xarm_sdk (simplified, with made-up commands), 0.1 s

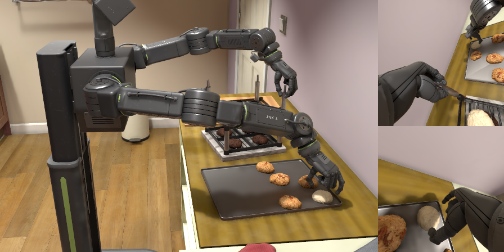R 715 -325 903, 0 0 -100, 80 -61 0, 43, tips 13 1 100, 12 77 101, 6 37 62, -8 33 56, -18 33 50. L 655 0 1081, 0 0 -100, -84 55 0, 10, tips 12 -28 104, 20 -50 105, 5 -52 105, -8 -35 47, -18 -35 43. Camera 319 -1362 1551, 0 92 -39, 100 -1 -1
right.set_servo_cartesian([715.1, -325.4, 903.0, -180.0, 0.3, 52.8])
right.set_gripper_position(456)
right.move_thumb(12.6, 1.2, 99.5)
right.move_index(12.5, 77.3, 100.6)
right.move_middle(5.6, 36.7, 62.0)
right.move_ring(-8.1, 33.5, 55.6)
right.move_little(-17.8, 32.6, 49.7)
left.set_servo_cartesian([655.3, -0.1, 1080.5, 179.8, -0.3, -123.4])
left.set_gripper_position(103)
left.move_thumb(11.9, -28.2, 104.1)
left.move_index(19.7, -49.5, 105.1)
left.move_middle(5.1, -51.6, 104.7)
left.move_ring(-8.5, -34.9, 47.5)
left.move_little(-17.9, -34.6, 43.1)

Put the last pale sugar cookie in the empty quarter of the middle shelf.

right.set_servo_cartesian([714.7, -324.8, 903.2, -180.0, 0.3, 52.8])
right.move_thumb(12.1, 0.9, 99.5)
right.move_middle(5.6, 36.7, 62.1)
right.move_ring(-8.2, 33.5, 55.8)
right.move_little(-17.3, 32.6, 49.1)
left.set_servo_cartesian([655.5, 1.0, 1080.5, 179.9, -0.2, -123.3])
left.set_gripper_position(0)
left.move_thumb(12.8, -41.2, 100.0)
left.move_index(18.5, -43.8, 102.9)
left.move_middle(5.1, -46.0, 102.4)
left.move_ring(-8.6, -35.1, 47.2)
left.move_little(-17.3, -33.8, 43.2)
